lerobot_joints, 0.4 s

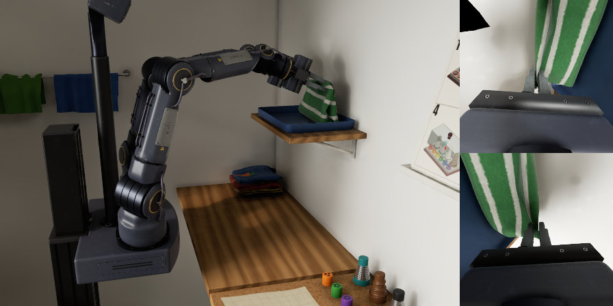R joints -47 28 -24 67 -51 41 -43, 656 -79 564, 92 -7 -39, 39 0 92, 11. L joints -70 45 -85 70 48 34 -111, 656 79 563, 92 -12 -38, -39 0 -92, 7. Torso joints 588. Base. Camera 59 -1348 729, 21 94 -27, 97 -22 -1
{"right_j1.pos": -47.5, "right_j2.pos": 27.9, "right_j3.pos": -24.1, "right_j4.pos": 66.8, "right_j5.pos": -50.8, "right_j6.pos": 40.5, "right_j7.pos": -43.3, "right_grip.pos": 10, "left_j1.pos": -69.7, "left_j2.pos": 44.9, "left_j3.pos": -85.1, "left_j4.pos": 69.9, "left_j5.pos": 48.0, "left_j6.pos": 34.3, "left_j7.pos": -111.3, "left_grip.pos": 6, "t1.pos": 587.5, "forward.pos": 0.0, "left.pos": 0.0, "turn_left.pos": 0.0}

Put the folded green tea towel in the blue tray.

{"right_j1.pos": -49.3, "right_j2.pos": 24.8, "right_j3.pos": -23.5, "right_j4.pos": 72.6, "right_j5.pos": -50.1, "right_j6.pos": 43.9, "right_j7.pos": -43.2, "right_grip.pos": 6, "left_j1.pos": -74.5, "left_j2.pos": 44.1, "left_j3.pos": -87.7, "left_j4.pos": 75.6, "left_j5.pos": 45.9, "left_j6.pos": 37.2, "left_j7.pos": -110.3, "left_grip.pos": 4, "t1.pos": 587.4, "forward.pos": -0.2, "left.pos": -0.1, "turn_left.pos": 0.0}
